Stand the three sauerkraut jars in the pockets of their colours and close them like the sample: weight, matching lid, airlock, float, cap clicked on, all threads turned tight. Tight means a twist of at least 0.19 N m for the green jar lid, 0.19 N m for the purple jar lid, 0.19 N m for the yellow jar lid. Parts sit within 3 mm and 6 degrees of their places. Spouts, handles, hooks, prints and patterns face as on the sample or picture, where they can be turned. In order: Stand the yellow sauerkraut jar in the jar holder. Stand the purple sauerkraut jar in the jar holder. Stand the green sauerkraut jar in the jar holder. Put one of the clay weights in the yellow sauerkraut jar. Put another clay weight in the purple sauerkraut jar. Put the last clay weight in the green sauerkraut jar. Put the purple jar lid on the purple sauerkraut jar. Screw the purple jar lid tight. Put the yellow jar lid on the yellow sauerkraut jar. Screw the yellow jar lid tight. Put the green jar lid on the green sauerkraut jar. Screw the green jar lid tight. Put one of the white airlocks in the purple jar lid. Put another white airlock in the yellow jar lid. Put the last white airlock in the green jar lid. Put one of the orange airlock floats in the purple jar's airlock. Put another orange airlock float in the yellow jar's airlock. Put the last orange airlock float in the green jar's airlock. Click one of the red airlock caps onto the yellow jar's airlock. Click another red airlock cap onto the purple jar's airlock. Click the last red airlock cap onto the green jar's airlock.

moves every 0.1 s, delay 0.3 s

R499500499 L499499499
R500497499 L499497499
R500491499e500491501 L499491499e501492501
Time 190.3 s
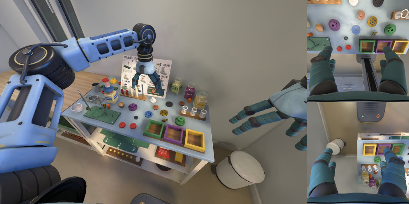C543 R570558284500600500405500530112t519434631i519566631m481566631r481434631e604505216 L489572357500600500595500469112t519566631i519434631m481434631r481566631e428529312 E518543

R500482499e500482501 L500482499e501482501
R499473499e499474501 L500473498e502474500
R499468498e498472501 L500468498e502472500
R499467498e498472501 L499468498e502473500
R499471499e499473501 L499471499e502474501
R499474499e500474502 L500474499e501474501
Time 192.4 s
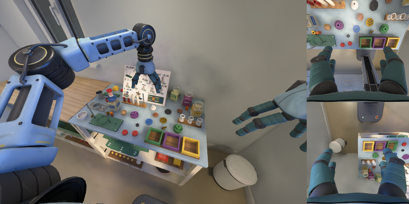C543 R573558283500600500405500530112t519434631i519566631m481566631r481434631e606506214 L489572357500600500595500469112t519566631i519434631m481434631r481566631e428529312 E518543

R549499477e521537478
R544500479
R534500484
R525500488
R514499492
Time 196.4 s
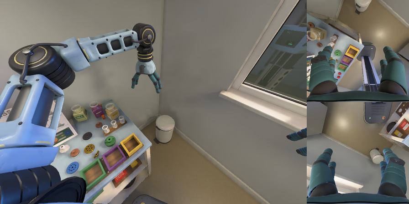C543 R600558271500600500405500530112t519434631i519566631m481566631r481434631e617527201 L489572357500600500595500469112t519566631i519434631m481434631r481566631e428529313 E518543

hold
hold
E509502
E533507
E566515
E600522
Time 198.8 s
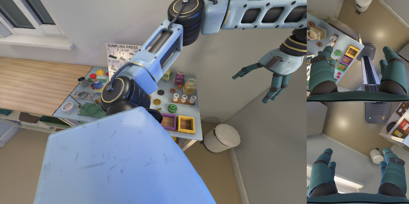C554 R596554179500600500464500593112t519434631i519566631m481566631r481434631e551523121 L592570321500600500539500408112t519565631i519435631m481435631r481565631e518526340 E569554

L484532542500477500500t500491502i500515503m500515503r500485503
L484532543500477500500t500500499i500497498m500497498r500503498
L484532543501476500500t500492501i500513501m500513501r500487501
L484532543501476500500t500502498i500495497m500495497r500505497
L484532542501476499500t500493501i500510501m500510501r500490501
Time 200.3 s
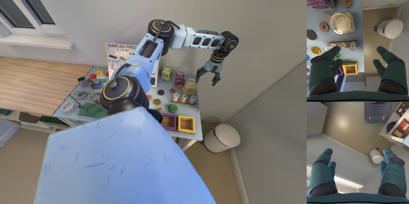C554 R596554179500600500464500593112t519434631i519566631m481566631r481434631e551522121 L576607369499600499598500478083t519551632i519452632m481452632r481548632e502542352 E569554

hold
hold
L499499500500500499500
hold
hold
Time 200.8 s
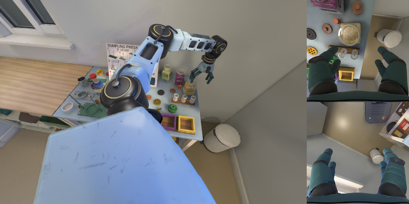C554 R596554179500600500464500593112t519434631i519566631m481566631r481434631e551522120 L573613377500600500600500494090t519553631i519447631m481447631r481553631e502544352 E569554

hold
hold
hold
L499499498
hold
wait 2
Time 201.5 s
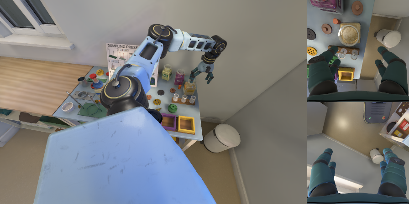C554 R596554179500600500464500593112t519434631i519566631m481566631r481434631e551522121 L573613378500600500600500494090t519553631i519447631m481447631r481553631e502544353 E569554

L495504506
L491509514500500501500
L486517522
L484522525
L486528522
L489532517
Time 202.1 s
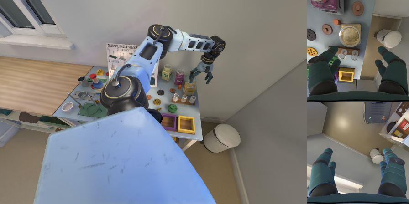C554 R596554179500600500464500593112t519434631i519566631m481566631r481434631e551522121 L572615379500600500600500494090t519553631i519447631m481447631r481553631e501545353 E569554

L494535509
L496536503
L498533500
L498528499
L499518499
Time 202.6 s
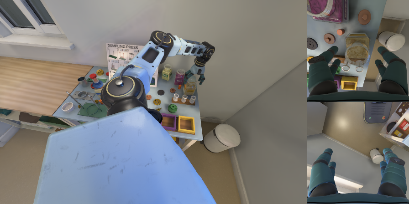C554 R596553179500600500464500593112t519434631i519566631m481566631r481434631e551522120 L568628388499600499600501494090t519553631i519447631m481447631r481553631e504552352 E569554

hold
hold
hold
Lt500495500i500505500m500505500r500495500
Lt500489500i500511500m500511500r500489500
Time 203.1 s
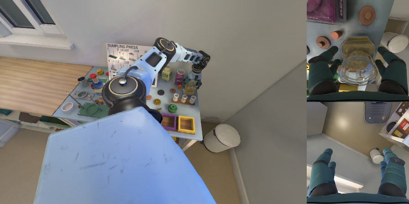C554 R596554179500600500464500593112t519434631i519566631m481566631r481434631e551522120 L567637388499600500600501494090t519553631i519447631m481447631r481553631e505555351 E569554

Lt500489500i500511500m500511500r500489500
Lt500489500i500511500m500511500r500489500
Lt500500499i500501500m500500499r500500499
Lt500490499i500516499m500515499r500485499
Lt500479498i500533495m500532495r500468495
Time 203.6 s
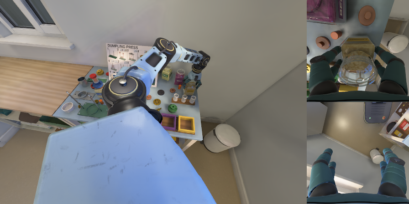C554 R596554179500600500464500593112t519434631i519566631m481566631r481434631e551522120 L567637388499600500600501494072t519543631i519456631m481456631r481544631e505555351 E569554

Lt500471495i500543489m500542490r500457490
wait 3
L499490499
L499480499
L499464498e491481504
L498452493
L496441484501501500500
L493438474500502500500
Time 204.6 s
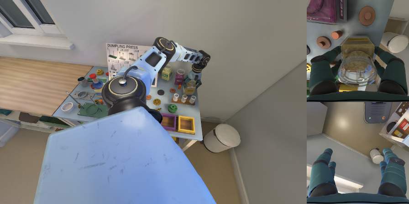C554 R596553178500600500464500593112t519434631i519566631m481566631r481434631e551522120 L567634387499600500600501494067t519541631i519458631m481459631r481542631e503553351 E569554

L490445461500503500500
L487458449500503500500
L485475439500503500500
L483489434
L482501432499502500500
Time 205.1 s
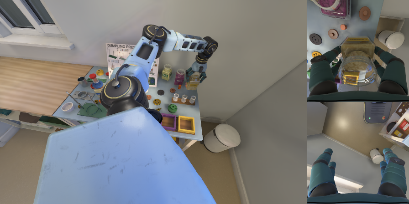C554 R595553178500600500464500593112t519434631i519566631m481566631r481434631e551522120 L565613379500600500600500492067t519541631i519458631m481459631r481542631e492543355 E569554

L482509432499502500500
L483514432499503500500e493502500
L483517433e499502500
L483518433499503500500e502499500
L482517434e509501499
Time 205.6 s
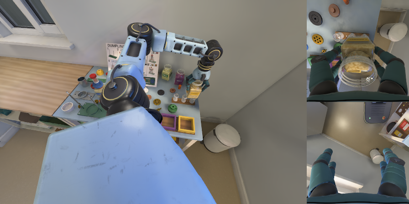C554 R596553179500600500464500593112t519434631i519566631m481566631r481434631e551522120 L559611355500600501599500489067t519541631i519458631m481459631r481542631e483544356 E569554

L483516437499502500500
L485514444499502500500
L488511455499502500500
L491507467
L494503480
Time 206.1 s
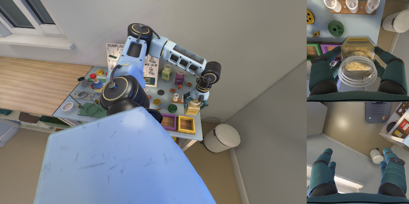C554 R596553179500600500464500593112t519434631i519566631m481566631r481434631e551522121 L553619329500600501599500486067t519541631i519458631m481459631r481542631e484544356 E569554

hold
hold
hold
hold
hold
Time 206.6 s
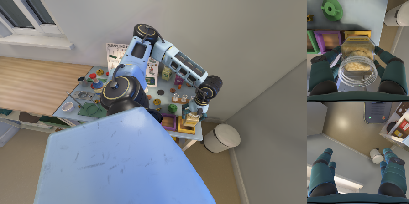C554 R596553179500600500464500593112t519434631i519566631m481566631r481434631e551522121 L550622316500600501599500484067t519541631i519458631m481459631r481542631e488545356 E569554

hold
L499504499500502500500
L499509499500504500500
L499514499
L499514499
L499514499
L499513499500500499500
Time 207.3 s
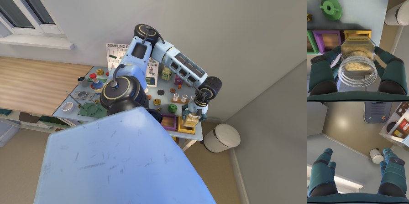C554 R596553179500600500464500593112t519434631i519566631m481566631r481434631e551522121 L550624316500600500598500483067t519541631i519458631m481459631r481542631e489545355 E569554

L499514499
L498514500
L499514500
L500511500
L500506499
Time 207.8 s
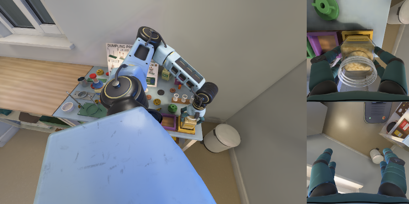C554 R596553179500600500464500593112t519434631i519566631m481566631r481434631e552522121 L550631316500600500598500481067t519541631i519458631m481458631r481542631e491548355 E569554

L499502499
L499501499
hold
hold
L499498500500500500500
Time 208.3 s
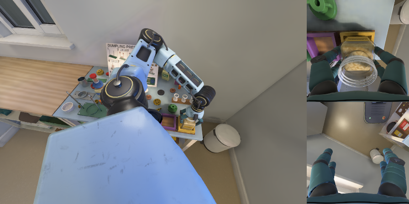C554 R596553179500600500464500593112t519434631i519566631m481566631r481434631e552522121 L550635316500600500598500481067t519541631i519458631m481458631r481542631e492549355 E569554

hold
hold
hold
L499498499500500500500
hold
hold
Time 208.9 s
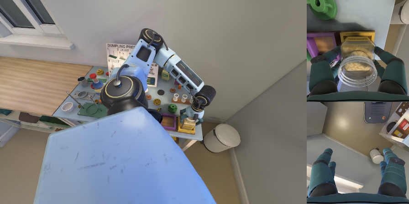C554 R596553179500600500464500593112t519434631i519566631m481566631r481434631e551522121 L550635316499600500598501481067t519541631i519458631m481458631r481542631e492549355 E569554

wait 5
L499500499t500478497i500535493m500534493r500466493
L499501499t500492500i500514499m500513499r500487499
L499502499500501499500t500501500i500499500m500499500r500501500
Lt500503500i500497500m500497500r500503500
Lt500505500i500496500m500496500r500505500
Lt500508500i500493500m500493500r500507500
Lt500506500m500495500
L499500500t500503500i500498500r500503500
hold
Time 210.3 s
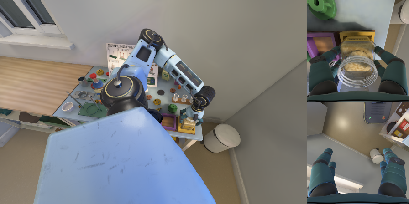C554 R596553179500600500464500593112t519434631i519566631m481566631r481434631e552522121 L550636316500600500598500480076t519546631i519454631m481454631r481546631e492549355 E569554

hold
hold
L499499500
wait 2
L499491500
L499482500
L499471499
L498465499
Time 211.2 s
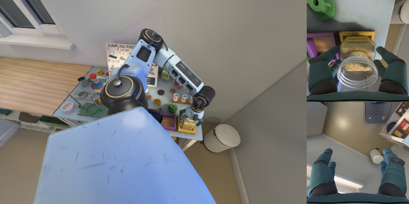C554 R596553179500600500464500593112t519434631i519566631m481566631r481434631e551522121 L550636316500600500598500480084t519550631i519450631m481450631r481550631e492549355 E569554

L499461500
L499459502501499500500
L499456509503499500500
L500453519504498499500i500499500m500499500
L500458535506498499500
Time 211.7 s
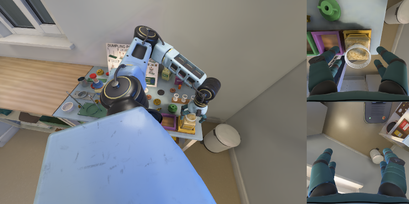C554 R596553179500600500464500593112t519434631i519566631m481566631r481434631e551522121 L550621316500600500598500481084t519550631i519450631m481450631r481550631e488546356 E569554

L500467550507497499500t500501500r500501500
L500479561508497499500
L500489567509496499500i500499500m500499500
L500498570509497499500
L501504570509497499500t500501500i500499500m500499500r500501500
